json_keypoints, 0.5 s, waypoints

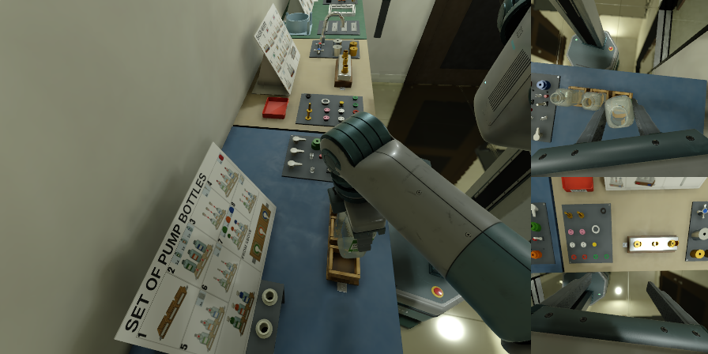R 440 -381 277, 0 0 -100, 0 -100 0, 128. L 378 459 182, -22 -10 -97, -41 91 0, 52. Base. Camera 442 742 662, 28 -58 -77, -93 -36 -7
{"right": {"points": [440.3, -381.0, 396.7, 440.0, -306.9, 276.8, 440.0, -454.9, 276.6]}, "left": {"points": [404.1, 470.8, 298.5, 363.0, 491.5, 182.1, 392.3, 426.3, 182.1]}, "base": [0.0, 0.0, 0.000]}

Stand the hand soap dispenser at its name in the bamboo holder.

{"right": {"points": [439.8, -381.5, 396.8, 439.7, -307.3, 276.9, 439.7, -455.3, 276.7]}, "left": {"points": [388.2, 483.3, 273.3, 350.7, 463.5, 156.9, 410.5, 447.8, 156.7]}, "base": [0.4, 0.8, 0.000]}
